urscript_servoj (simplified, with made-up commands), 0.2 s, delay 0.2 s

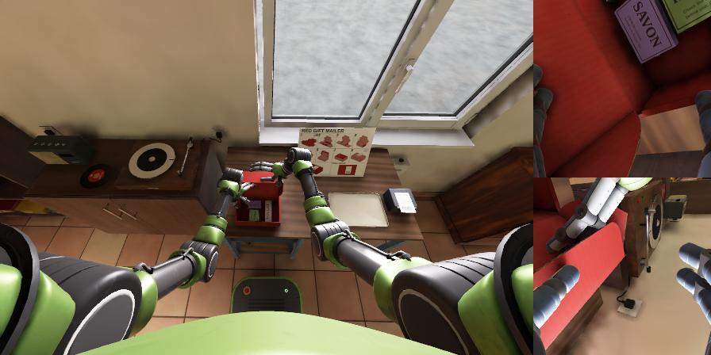R joints -10 21 70 22 -82 -74, 608 37 250, 12 89 -44, 3 44 90, 85, tips 0 -46 146, 12 55 147, -12 55 147. L joints -10 12 72 -7 -94 -30, 560 112 121, 36 -30 -88, -66 58 -47, 126, tips 0 74 146, 12 -74 147, -12 -69 149. Torso joints 800. Base. Head 0 58. Camera 100 -2 1032, 53 0 -85, 0 -100 0
right: servoj([-0.1802, 0.3634, 1.2193, 0.3913, -1.4395, -1.2997])
right: rq_move(84)
right: set_thumb([0.000, -0.046, 0.146])
right: set_index([0.012, 0.055, 0.147])
right: set_middle([-0.012, 0.055, 0.147])
left: servoj([-0.1815, 0.2133, 1.2534, -0.1141, -1.6405, -0.5278])
left: rq_move(0)
left: set_thumb([0.000, 0.074, 0.146])
left: set_index([0.012, -0.074, 0.147])
left: set_middle([-0.012, -0.069, 0.149])
set_torso([0.800])
set_base([0.000, 0.000, 0.0000])
set_head([-0.0001, 1.0108])

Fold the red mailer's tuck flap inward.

right: servoj([-0.1814, 0.3649, 1.1962, 0.3991, -1.4342, -1.3001])
right: rq_move(37)
right: set_thumb([0.000, -0.070, 0.143])
right: set_index([0.012, 0.056, 0.147])
right: set_middle([-0.012, 0.056, 0.147])
left: servoj([-0.1695, 0.1981, 1.2495, -0.0879, -1.5989, -0.5298])
left: set_thumb([0.000, 0.083, 0.142])
left: set_middle([-0.012, -0.077, 0.145])
set_torso([0.799])
set_base([0.000, 0.000, 0.0004])
